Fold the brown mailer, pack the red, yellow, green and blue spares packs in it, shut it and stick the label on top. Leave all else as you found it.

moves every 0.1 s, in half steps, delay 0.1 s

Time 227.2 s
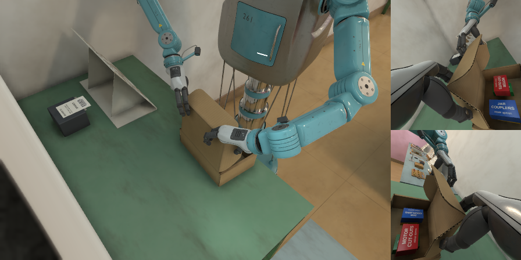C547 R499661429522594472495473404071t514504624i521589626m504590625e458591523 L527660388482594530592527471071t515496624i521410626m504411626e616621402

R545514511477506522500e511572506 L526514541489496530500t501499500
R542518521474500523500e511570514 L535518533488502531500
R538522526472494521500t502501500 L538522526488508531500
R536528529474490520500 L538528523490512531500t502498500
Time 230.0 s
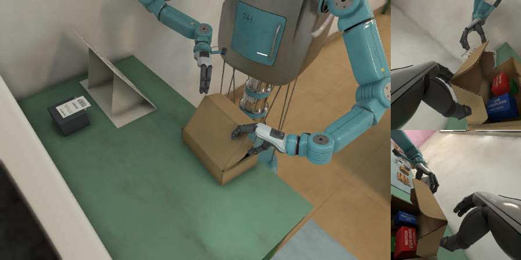C547 R514655447494581442496441419065t515507624i521586625m504586625e460617540 L545667394439577517569563464059t515491625i521418625m504415626e644635417

R521482465531540471500e526502408 L479506431497502472500i500494500
R519484467532540470500e533502408 L455520438496502463500
R516484467531540468500e537500417 L447526442495502462500
R516484467531540468500 L443534446493502461500
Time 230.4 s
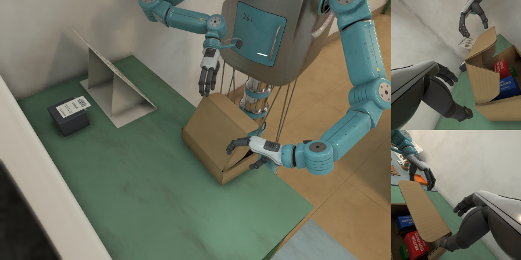C547 R518652441500593462462465415065t515506624i521586625m504587625e464617522 L540669380456588516580546462070t515495625i521411626m504410626e633629408

R519484467532540470500 L441538452493502461500
R518486468532540470500 L448546476494502469500
R516486467530540470500 L458556507495500481500
R520490462528538471500e543484440 L470560527498500490500
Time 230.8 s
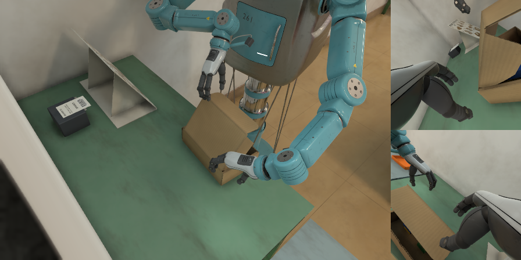C547 R522649435514597482433496426065t515506624i521586625m504587625e473617507 L530678372479597513588525459070t515495625i521411626m504410626e607622404

R525496456527536473500e540464437 L479552535
R527508455521526481500e536460446 L485542531
R528520456510514490500e534476461 L488532524
R520520470503504497500 L491520514
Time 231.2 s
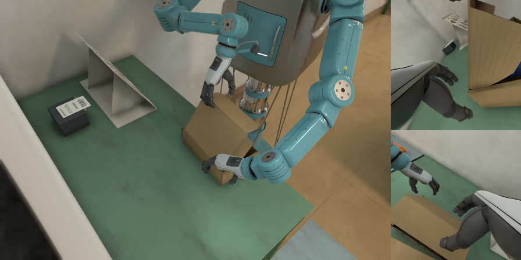C547 R528650426528596495420520444065t515506624i521586625m504587625e482612495 L525689379481597513588522459070t515495625i521411626m504410626e602626408

R510510488 L498508506
hold
R500500500 L500500500
hold
R500502500 L502502501
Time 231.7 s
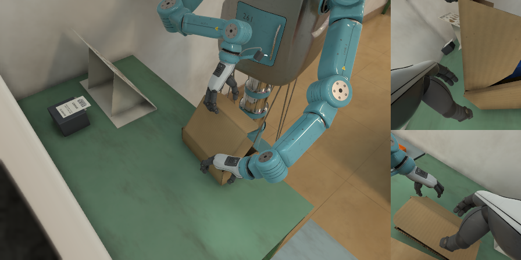C547 R530651423528596494419521445065t515506624i521586625m504587625e485611492 L525690380481597512588522459070t515495625i521411626m504410626e601627409

R500510500 L504510508
R500518500501500498500 L507518513
R500520500 L509524518
R500520500501500498500 L511526519
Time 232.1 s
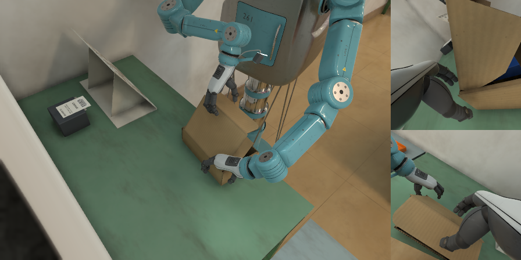C547 R530654423529596495420521445065t515506624i521586625m504587625e485612492 L526693382481597512588522459070t515495625i521411626m504410626e602629409

R500520500501500498500 L510526516
R500522500 L507520511
R500522500501500498500 L503510505
R502524501500500500500 L500504503
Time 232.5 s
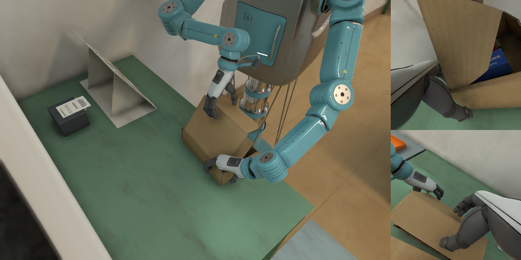C547 R530658423530595496420523445065t515506624i521586625m504587625e486614493 L528698385481597512588522459070t515495625i521411626m504410626e605632411

R508532506491500511500
R514540511484500520500
R518540512480500528500t500501500e518516494
R517538511479500529500e523514490
